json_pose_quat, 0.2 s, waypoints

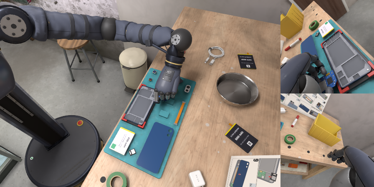R 374 13 280, 0 0 -100, 100 0 0, 96, tips 15 -12 123, 21 106 124, 4 106 125, -13 107 122, -28 104 102. L 450 501 30, 0 0 -100, -39 92 0, 17, tips 17 -24 107, 17 -69 107, 6 -45 65, -10 -41 58, -22 -41 52. Base. Camera 700 217 616, -45 33 -83, 66 75 -6
{"right": {"position": [0.374, 0.013, 0.280], "rotation": [0.001, -0.707, -0.707, 0.000], "gripper": 0.096, "thumb": [0.015, -0.012, 0.123], "index": [0.021, 0.106, 0.124], "middle": [0.004, 0.106, 0.125], "ring": [-0.013, 0.107, 0.122], "little": [-0.028, 0.104, 0.102]}, "left": {"position": [0.450, 0.501, 0.030], "rotation": [0.000, -0.201, 0.980, 0.002], "gripper": 0.017, "thumb": [0.017, -0.024, 0.107], "index": [0.017, -0.069, 0.107], "middle": [0.006, -0.045, 0.065], "ring": [-0.010, -0.041, 0.058], "little": [-0.022, -0.041, 0.052]}, "base": [0.000, 0.000, 0.000]}

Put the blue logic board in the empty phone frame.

{"right": {"position": [0.373, 0.013, 0.280], "rotation": [0.000, -0.707, -0.707, 0.000]}, "left": {"position": [0.412, 0.488, 0.033], "rotation": [0.000, -0.205, 0.979, 0.001], "gripper": 0.002, "thumb": [0.018, -0.027, 0.105], "index": [0.018, -0.065, 0.106], "ring": [-0.010, -0.042, 0.057], "little": [-0.021, -0.041, 0.053]}, "base": [-0.001, 0.000, 0.000]}
